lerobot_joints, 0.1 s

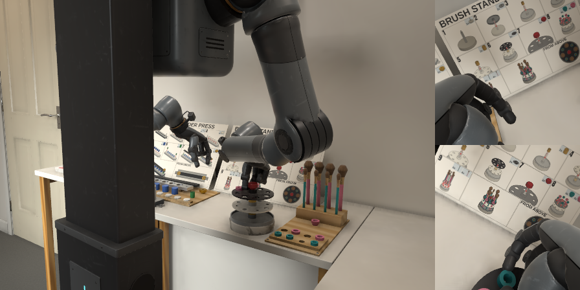R joints 8 21 -61 94 -16 -56 75, 443 22 911, -1 18 -98, 100 4 0, 8, tips 17 28 108, 25 61 110, 6 44 69, -13 41 61. L joints 15 77 -73 122 -10 -38 111, 417 209 975, 0 -26 -97, -99 -10 2, 20, tips 17 -21 123, 26 -71 124, 6 -44 75, -13 -40 67. Torso joints 886. Base. Camera -528 -605 1250, 77 61 -17, 62 -78 1
{"right_j1.pos": 7.8, "right_j2.pos": 20.7, "right_j3.pos": -61.2, "right_j4.pos": 94.5, "right_j5.pos": -15.5, "right_j6.pos": -55.7, "right_j7.pos": 75.2, "right_grip.pos": 8, "right_thumb_x.pos": 16.5, "right_thumb_y.pos": 28.0, "right_thumb_z.pos": 107.6, "right_index_x.pos": 25.2, "right_index_y.pos": 61.0, "right_index_z.pos": 109.8, "right_middle_x.pos": 5.6, "right_middle_y.pos": 43.9, "right_middle_z.pos": 68.8, "right_ring_x.pos": -13.3, "right_ring_y.pos": 41.4, "right_ring_z.pos": 61.1, "left_j1.pos": 15.3, "left_j2.pos": 77.0, "left_j3.pos": -72.7, "left_j4.pos": 121.5, "left_j5.pos": -9.7, "left_j6.pos": -37.8, "left_j7.pos": 110.9, "left_grip.pos": 21, "left_thumb_x.pos": 17.2, "left_thumb_y.pos": -20.8, "left_thumb_z.pos": 123.3, "left_index_x.pos": 25.7, "left_index_y.pos": -71.0, "left_index_z.pos": 124.4, "left_middle_x.pos": 5.6, "left_middle_y.pos": -44.0, "left_middle_z.pos": 74.8, "left_ring_x.pos": -13.1, "left_ring_y.pos": -40.2, "left_ring_z.pos": 66.8, "t1.pos": 885.6, "forward.pos": 0.0, "left.pos": 0.0, "turn_left.pos": 0.0}

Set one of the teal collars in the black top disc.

{"right_j1.pos": 7.8, "right_j2.pos": 20.8, "right_j3.pos": -61.2, "right_j4.pos": 94.7, "right_j5.pos": -15.5, "right_j6.pos": -55.9, "right_j7.pos": 75.1, "right_grip.pos": 12, "right_thumb_x.pos": 16.5, "right_thumb_y.pos": 25.7, "right_thumb_z.pos": 107.7, "right_index_x.pos": 25.2, "right_index_y.pos": 64.0, "right_index_z.pos": 109.8, "right_middle_x.pos": 5.6, "right_middle_y.pos": 43.9, "right_middle_z.pos": 68.9, "right_ring_x.pos": -13.3, "right_ring_y.pos": 41.4, "right_ring_z.pos": 61.2, "left_j1.pos": 15.3, "left_j2.pos": 77.0, "left_j3.pos": -72.7, "left_j4.pos": 121.5, "left_j5.pos": -9.7, "left_j6.pos": -37.7, "left_j7.pos": 110.9, "left_grip.pos": 21, "left_thumb_x.pos": 17.1, "left_thumb_y.pos": -20.1, "left_thumb_z.pos": 123.1, "left_index_x.pos": 25.5, "left_index_y.pos": -70.4, "left_index_z.pos": 124.3, "left_middle_x.pos": 5.6, "left_middle_y.pos": -44.0, "left_middle_z.pos": 74.0, "left_ring_x.pos": -13.1, "left_ring_y.pos": -40.2, "left_ring_z.pos": 66.9, "t1.pos": 885.5, "forward.pos": 0.0, "left.pos": 0.0, "turn_left.pos": 0.0}
